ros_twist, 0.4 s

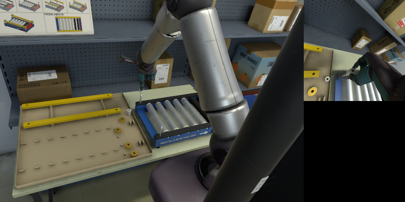R 610 3 165, 2 -2 -100, 87 -50 2, 5, tips 15 33 124, 15 62 125, 7 45 62, -10 42 56, -22 42 51. Base. Camera -157 358 710, 71 -38 -59, -39 -91 13

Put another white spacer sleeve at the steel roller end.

twist: {linear: {x: -0.001, y: 0.001, z: -0.003}, angular: {x: 0.00, y: 0.00, z: 0.00}}
gripper: {position: 0.000}
thumb: {thumb_x: 0.000, thumb_y: 0.000, thumb_z: 0.000}
index: {index_x: 0.000, index_y: 0.000, index_z: 0.000}
middle: {middle_x: 0.000, middle_y: 0.000, middle_z: 0.000}
ring: {ring_x: -0.002, ring_y: 0.004, ring_z: -0.003}
little: {little_x: 0.000, little_y: 0.000, little_z: 0.000}
cmd_vel: {linear: {x: 0.000, y: 0.000}, angular: {z: 0.000}}
